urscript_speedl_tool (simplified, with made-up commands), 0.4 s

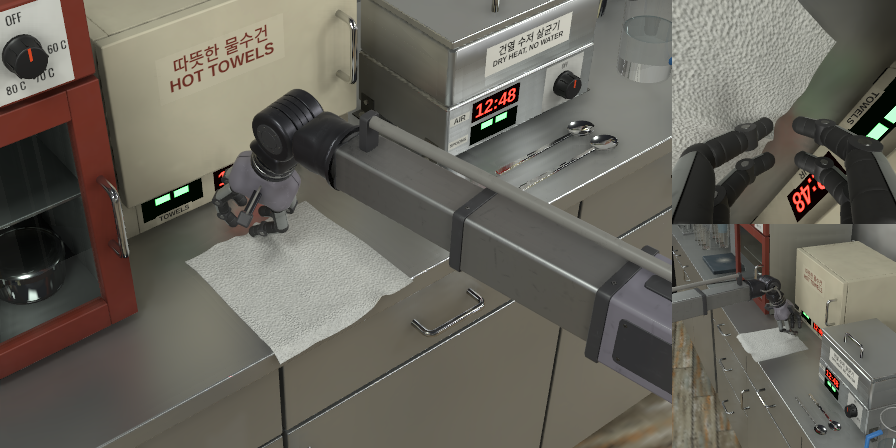R -133 1017 1228, -28 89 37, -90 -37 22, 16, tips 18 -17 145, 18 16 145, -18 17 145, -18 -17 144. Camera 1908, -1 64 76, 100 1 0

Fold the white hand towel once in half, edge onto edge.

speedl(in_tool([0.011, -0.018, -0.012, 0.00, -0.01, 1.16]), a=5)
rq_move(199)
set_thumb([0.000, -0.037, 0.015])
set_index([0.000, 0.052, 0.020])
set_middle([0.000, 0.050, 0.020])
set_ring([0.000, -0.048, 0.020])
